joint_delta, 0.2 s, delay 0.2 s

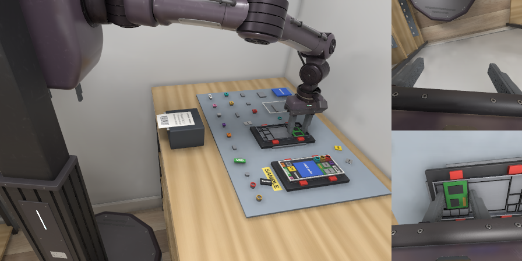R joints 94 103 -120 64 -66 10 37, 195 -724 38, 0 0 -100, -28 96 0, 42. L joints -25 10 -22 134 -2 -108 26, 281 122 51, 0 0 -100, 0 100 0, 110. Torso joints 787. Base. Camera -590 -437 588, 80 6 -60, 9 -100 2

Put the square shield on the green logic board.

R478500543489468490427492 B500500500
